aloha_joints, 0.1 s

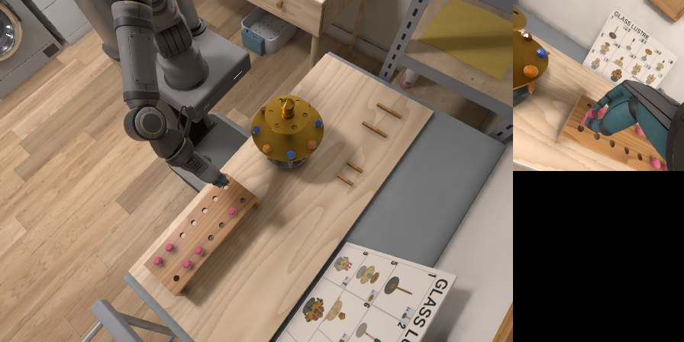R joints 22 12 -25 109 52 47 -64, 436 -219 153, 4 23 -97, 99 -16 0, 7, tips 13 26 104, 13 54 105, 6 37 55. Torso joints 525. Base. Camera 705 -328 804, -30 24 -92, 77 63 -8
[0.384, 0.204, -0.430, 1.901, 0.903, 0.825, -1.109, 0.09, 0.013, 0.026, 0.104, 0.013, 0.054, 0.105, 0.006, 0.037, 0.055, 0.525, 0.000, 0.000, 0.000]

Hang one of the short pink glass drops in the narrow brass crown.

[0.312, 0.069, -0.408, 1.906, 0.783, 0.844, -0.960, 0.00, 0.014, 0.036, 0.101, 0.015, 0.044, 0.102, 0.006, 0.037, 0.054, 0.525, 0.000, 0.000, 0.000]
